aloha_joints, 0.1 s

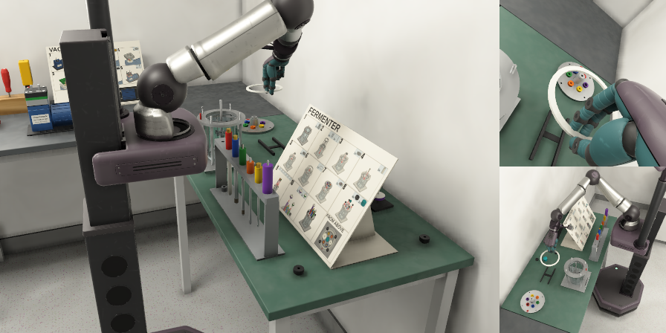R joints 7 60 66 88 -37 37 -33, 465 391 246, 0 0 -100, 0 100 0, 3, tips 15 37 124, 24 55 126, 6 56 125, -10 42 56, -22 42 51. Torso joints 800. Base. Camera -54 -1091 711, 26 86 -43, 96 -29 0
[0.114, 1.049, 1.159, 1.537, -0.641, 0.645, -0.581, 0.04, 0.015, 0.037, 0.124, 0.024, 0.055, 0.126, 0.006, 0.056, 0.125, -0.010, 0.042, 0.056, -0.022, 0.042, 0.051, 0.800, 0.000, 0.000, 0.000]

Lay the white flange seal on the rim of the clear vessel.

[0.178, 0.910, 1.183, 1.768, -0.620, 0.533, -0.476, 0.00, 0.017, 0.052, 0.119, 0.022, 0.047, 0.123, 0.005, 0.048, 0.122, -0.010, 0.042, 0.056, -0.021, 0.042, 0.051, 0.800, 0.000, 0.000, 0.000]
